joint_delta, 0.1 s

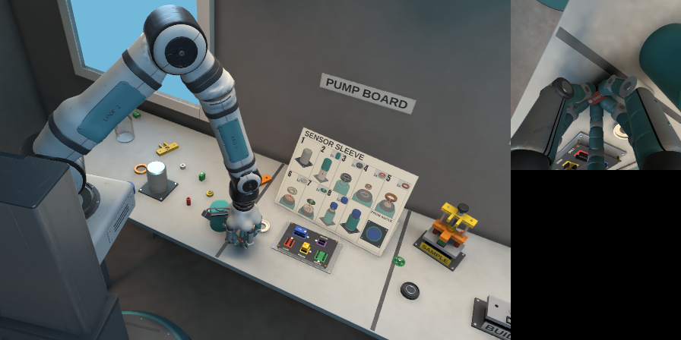R joints 57 41 122 0 17 -25, 285 -351 782, 0 0 -100, 84 -54 0, 11, tips 0 -15 146, 17 -5 146, 7 11 146, -7 11 146, -16 -4 147. Torso joints 703. Base. Camera -483 -491 1754, 74 11 -67, 21 -98 6

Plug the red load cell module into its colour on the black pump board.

R500500500500500500504t500524483i466510474m481473475r517474476l535510473 B500500500
